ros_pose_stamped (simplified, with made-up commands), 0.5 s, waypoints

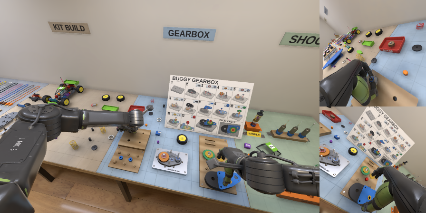R 390 -163 117, -1 0 -100, 100 1 -1, 84, tips 15 -3 125, 24 96 125, 6 97 125, -10 40 66, -21 39 60. L 559 275 27, 9 -3 -100, -50 -86 -2, 5, tips 17 -33 106, 19 -60 107, 7 -45 63, -10 -43 56, -22 -42 51. Base. Camera 106 17 627, 74 16 -65, 21 -98 0
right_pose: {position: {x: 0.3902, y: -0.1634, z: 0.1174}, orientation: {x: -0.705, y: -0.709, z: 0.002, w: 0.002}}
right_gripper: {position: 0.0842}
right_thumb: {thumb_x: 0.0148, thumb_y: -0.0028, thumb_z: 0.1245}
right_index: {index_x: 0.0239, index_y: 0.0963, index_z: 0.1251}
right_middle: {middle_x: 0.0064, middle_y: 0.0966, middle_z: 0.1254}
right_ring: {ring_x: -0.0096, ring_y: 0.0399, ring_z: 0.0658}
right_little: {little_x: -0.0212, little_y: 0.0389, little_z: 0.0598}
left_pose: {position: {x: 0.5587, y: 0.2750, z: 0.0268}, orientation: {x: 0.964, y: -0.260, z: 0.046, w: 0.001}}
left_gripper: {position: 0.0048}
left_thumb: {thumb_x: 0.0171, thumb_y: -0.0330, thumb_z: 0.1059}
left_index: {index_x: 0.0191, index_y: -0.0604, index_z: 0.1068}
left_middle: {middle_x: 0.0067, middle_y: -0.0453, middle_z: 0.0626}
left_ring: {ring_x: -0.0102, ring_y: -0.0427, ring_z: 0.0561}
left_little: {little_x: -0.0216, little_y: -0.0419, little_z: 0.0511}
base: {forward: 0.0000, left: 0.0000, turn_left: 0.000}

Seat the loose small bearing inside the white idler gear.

right_pose: {position: {x: 0.3903, y: -0.1635, z: 0.1174}, orientation: {x: -0.705, y: -0.709, z: 0.002, w: 0.002}}
right_thumb: {thumb_x: 0.0152, thumb_y: -0.0026, thumb_z: 0.1246}
right_index: {index_x: 0.0239, index_y: 0.0966, index_z: 0.1251}
right_middle: {middle_x: 0.0065, middle_y: 0.0969, middle_z: 0.1254}
right_ring: {ring_x: -0.0097, ring_y: 0.0394, ring_z: 0.0654}
right_little: {little_x: -0.0210, little_y: 0.0388, little_z: 0.0599}
left_pose: {position: {x: 0.5581, y: 0.2817, z: 0.0322}, orientation: {x: 0.963, y: -0.258, z: 0.071, w: 0.025}}
left_gripper: {position: 0.0000}
left_thumb: {thumb_x: 0.0182, thumb_y: -0.0390, thumb_z: 0.1032}
left_index: {index_x: 0.0201, index_y: -0.0529, index_z: 0.1030}
left_middle: {middle_x: 0.0067, middle_y: -0.0443, middle_z: 0.0635}
left_ring: {ring_x: -0.0106, ring_y: -0.0422, ring_z: 0.0557}
left_little: {little_x: -0.0212, little_y: -0.0419, little_z: 0.0511}
base: {forward: -0.0002, left: 0.0001, turn_left: 0.000}
